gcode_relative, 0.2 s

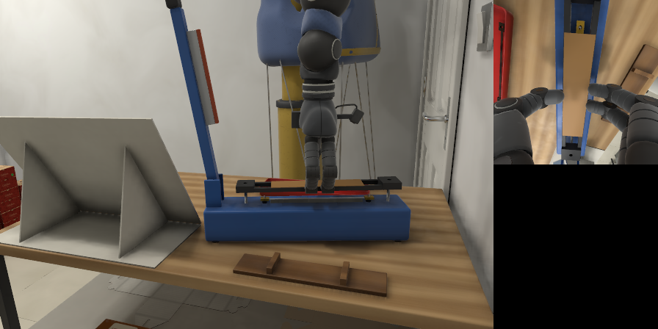R 377 -932 103, -2 1 -100, 53 -85 -2, 36, tips 0 -30 158, 15 28 159, -15 28 159. Base. Camera 693 -1597 356, -57 78 -27, 81 58 -4

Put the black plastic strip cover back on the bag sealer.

G91 G1 X0.0 Y0.0 Z-2.0 A-0.4 B0.1 C0.0 S21.0
